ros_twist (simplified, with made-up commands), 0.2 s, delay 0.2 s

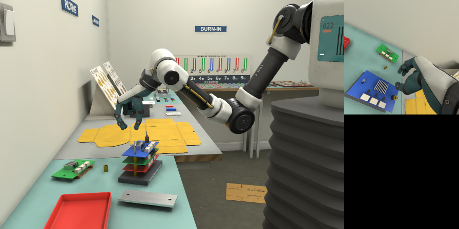R 483 -375 946, 0 -1 -100, 77 -63 0, 25, tips 15 27 124, 24 67 125, 6 67 125, -10 40 66, -21 39 60. Base. Camera 757 500 1190, -42 -88 -22, -90 43 0

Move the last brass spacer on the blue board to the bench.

twist: {linear: {x: -0.058, y: 0.009, z: -0.004}, angular: {x: 0.00, y: 0.00, z: 0.00}}
gripper: {position: 0.025}
thumb: {thumb_x: 0.000, thumb_y: 0.000, thumb_z: 0.000}
index: {index_x: 0.000, index_y: 0.000, index_z: 0.000}
middle: {middle_x: 0.000, middle_y: 0.000, middle_z: 0.000}
ring: {ring_x: 0.000, ring_y: 0.000, ring_z: 0.000}
little: {little_x: 0.000, little_y: 0.000, little_z: 0.000}
cmd_vel: {linear: {x: 0.000, y: 0.000}, angular: {z: 0.00}}
